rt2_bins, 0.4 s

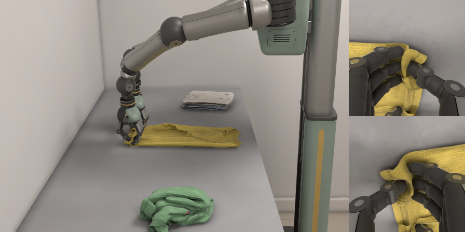R 627 -42 19, -6 5 -100, -100 0 6, 5, tips 0 -9 141, 23 11 144, 0 14 145, -23 12 145. L 624 93 19, -1 -6 -100, 100 -1 -1, 7, tips 0 10 141, 23 -13 144, 0 -14 145, -23 -12 145. Base. Camera 200 1886 763, 13 -93 -33, -99 -13 -3

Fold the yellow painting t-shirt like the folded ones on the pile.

0 126 128 128 128 128 128 255 128 131 127 128 126 127 128 126 128 128 126 127 126 128 128 128 128 128 255 128 126 127 128 131 128 128 129 127 128 130 127 128 128 128
